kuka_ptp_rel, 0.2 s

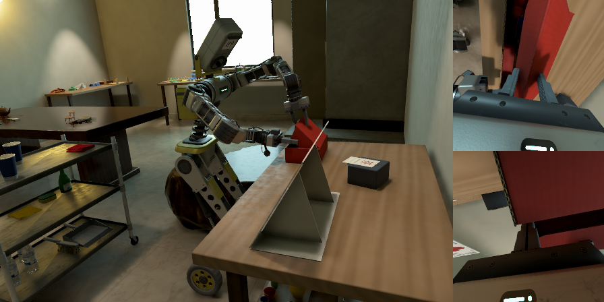R joints 64 41 -107 121 -30 -89 105, 488 -136 102, 99 -3 -11, 3 100 -3, 2. L joints 109 3 -110 77 101 -72 -22, 502 -38 157, 22 -2 -97, 97 -5 22, 39. Torso joints 374. Base. Camera 736 -1606 537, -35 89 -30, 94 34 -8

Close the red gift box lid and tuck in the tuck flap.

R: PTP_REL {A1 0.03, A2 0.04, A3 -0.07, A4 0.04, A5 -0.15, A6 0.07, A7 -0.01}
R: GRIP(0.0)
L: PTP_REL {A1 -0.01, A2 0.07, A3 -0.01, A4 0.06, A5 -0.03, A6 0.03, A7 -0.01}
L: GRIP(38.3)
